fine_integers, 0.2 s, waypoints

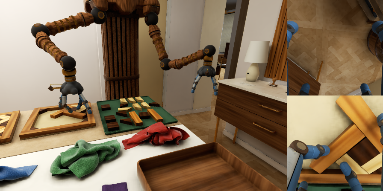R 528 -522 57, 0 0 -100, -67 75 0, 38, tips 0 -29 178, 119 0 176, 0 29 177, -118 0 177. L 680 392 117, 0 0 -100, 0 -100 0, 195, tips 0 110 179, 110 0 179, 0 -110 179, -110 0 179. Base. Camera 1557 -540 466, -85 41 -32, 43 90 1
52796,-52239,5710,-11173,29311,4,3847,0,-2933,17753,11896,2,17626,12,2875,17750,-11798,2,17662,67987,39179,11718,-31407,8,34,19540,0,10975,17884,10973,1,17884,4,-10978,17882,-10979,5,17881,0,0,0

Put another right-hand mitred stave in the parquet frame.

52532,-51177,6493,-10919,29413,23,4276,0,-3133,17853,13396,2,16726,12,3114,17792,-13398,2,16662,67968,39154,11748,-31421,8,35,19540,0,10975,17884,10973,1,17884,4,-10978,17882,-10979,5,17881,2,13,2
